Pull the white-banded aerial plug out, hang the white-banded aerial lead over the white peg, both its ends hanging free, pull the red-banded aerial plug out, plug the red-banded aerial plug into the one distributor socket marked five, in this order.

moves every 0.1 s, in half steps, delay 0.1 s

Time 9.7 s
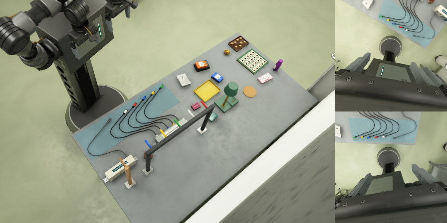C561 R429742458500600500441500420110e378684420 L463734493500600500441500420110e465674563

hold
B500500495
B500500484
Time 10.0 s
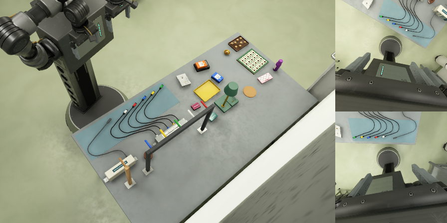C561 R429742458500600500440500420110e378684420 L463734493500600500440500420110e465674563

B500500468
B500500453
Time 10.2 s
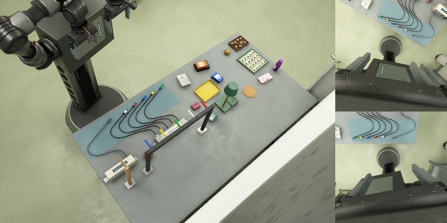C561 R427742457500600500438500422110e376684420 L462734491500600500438500422110e466674561

R495500496 B500500441
L495500496 B500500434
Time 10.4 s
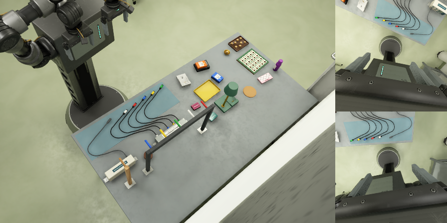C561 R422742455500600500432500427110e369684422 L459734485500600500432500427110e468674556

B500500432
B500500432
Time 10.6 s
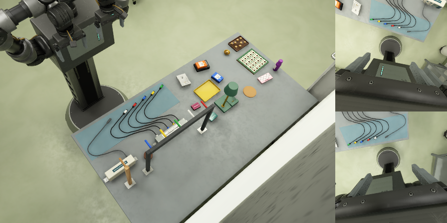C561 R413742451500600500425500434110e358684424 L453734478500600500425500434110e470674548

B500500437
B500500446
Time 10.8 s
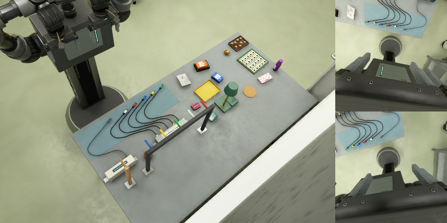C561 R405742450500600500418500443110e347684429 L448734472500600500418500443110e472674539

B500500457
L503500501 B500500472
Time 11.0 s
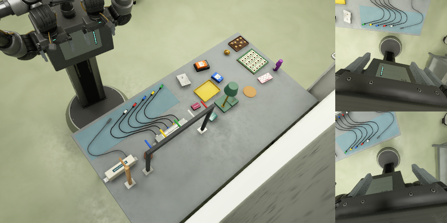C561 R399742449500600500414500449110e339684433 L443734468500600500414500449110e473674532

B500500488
R506500501 L504500502
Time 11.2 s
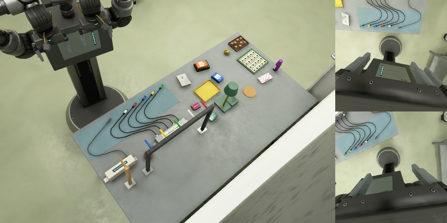C561 R396742449501600500412501452110e334684436 L441734466500600500412500452110e473674528

hold
hold
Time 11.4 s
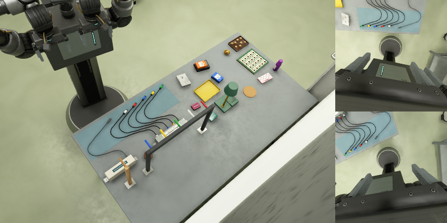C561 R396742449500600500412500452110e334684436 L441734466500600500412500452110e473674528

hold
hold
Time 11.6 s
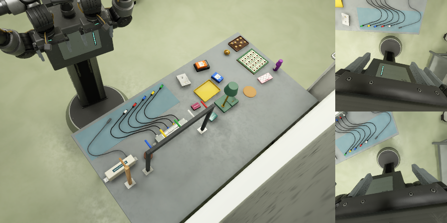C561 R397742449500600500412500452110e334684436 L442734466500600500412500452110e473674528

L501504497500492500460
L507510495500482500460
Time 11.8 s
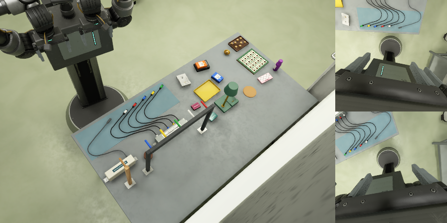C561 R397742449500600500412500452110e334684436 L441734466500600500412500452110e473674528

L514518493500466500460
L520528486500448500460
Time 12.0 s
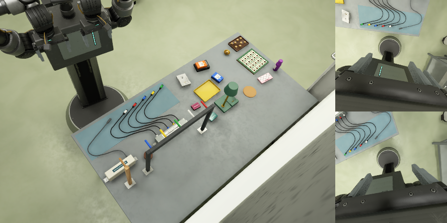C561 R397742449500600500412500452110e334684436 L442736466500600500417500444093e474675527

L525538480500428500460
L530548477500412500460
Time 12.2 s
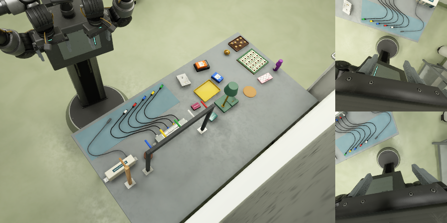C561 R397742449500600500412500452110e334684436 L445739464500600500431500428064e477676525

L535554474500400500470
L539558471500392500500
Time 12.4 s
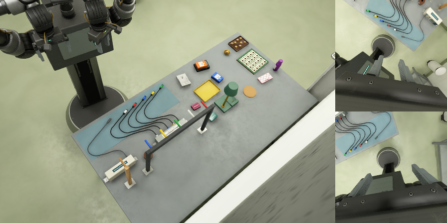C561 R397742449500600500412500452110e334684436 L448744462500600500459500409035e482678520

L539558471500390500500
L537558472500390500500e538528467
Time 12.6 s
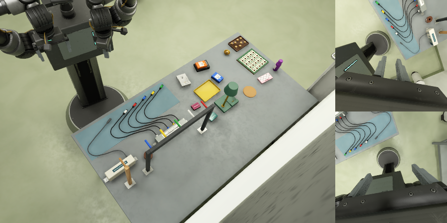C561 R397742449500600500412500452110e334684436 L452750458500600500497500400027e488682514

L537560472500388500500e534526472
L537560472499386498500e538532467
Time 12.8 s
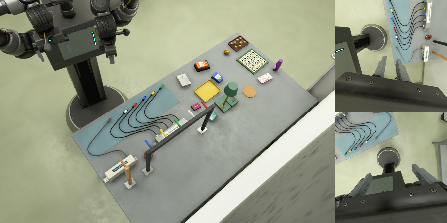C561 R397742449500600500412500452110e334684436 L456757455500600501536501407027e493686510

L537560472499386498500e537536465
L539558471500388500500e528530474
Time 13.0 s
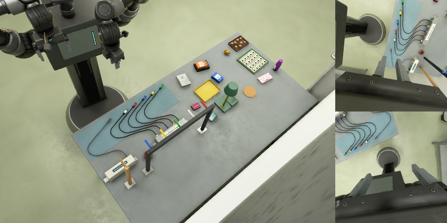C561 R397742449500600500412500452110e334684436 L460763452500600500571500429027e496689506

L539558471498390501500e526530475
L537558472499390498500
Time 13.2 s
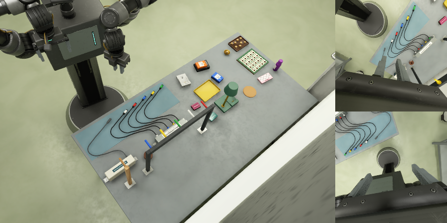C561 R397742449500600500412500452110e334684436 L464769449500600501593501463027e500692503

L537558472499388498500
L539558471499388498500e529542468
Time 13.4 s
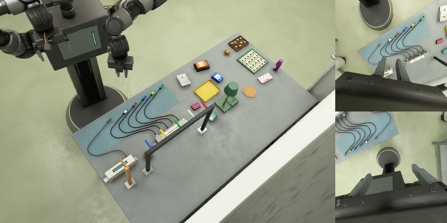C561 R397742449500600500412500452110e334684436 L468776446500600501600500502027e503696500

L539560471500388500500e520530476
L537558472500388500500e519532478
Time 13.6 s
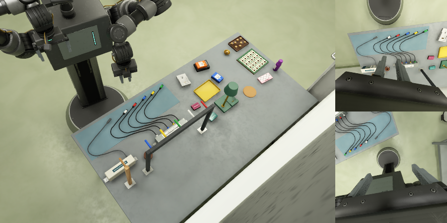C561 R397742449500600500412500452110e334684436 L472782443500600501591500542027e506701496

L537558472499388498500e524542474
L537560472499390498500e527550472
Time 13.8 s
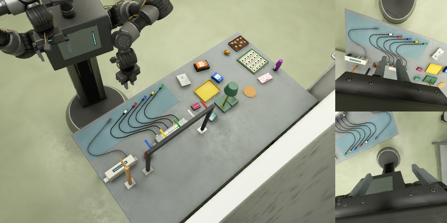C561 R397742449500600500412500452110e334684436 L476788440500600501566500575027e508704494

L539558471499388498500e527550472
L539558471500388500500e525552473
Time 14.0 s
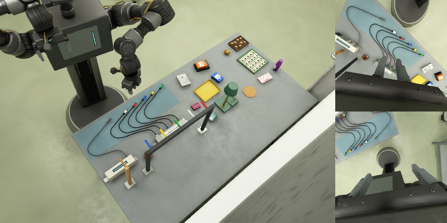C561 R397742449500600500412500452110e334684436 L480795437500600500532500595027e510709490

L537560470498388501500e522550475
L539560471499390498500e513538479
